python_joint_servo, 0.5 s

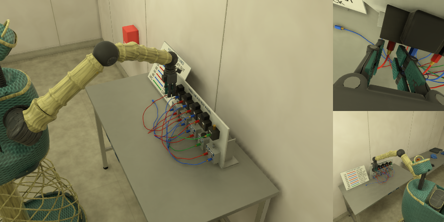R joints 129 7 18 72 -21 -61 25, 915 -162 209, 0 0 -100, -14 -99 0, 29. Torso joints 646. Base. Camera 4 -1569 1368, 42 67 -61, 85 -53 0
arm.servo_j([2.255, 0.120, 0.308, 1.256, -0.363, -1.065, 0.432])
arm.gripper.move(0.029)
torso.move(0.646)
base.move(0.000, 0.000, 0.000)

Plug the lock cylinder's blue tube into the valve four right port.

arm.servo_j([2.307, 0.127, 0.317, 1.310, -0.368, -1.070, 0.408])
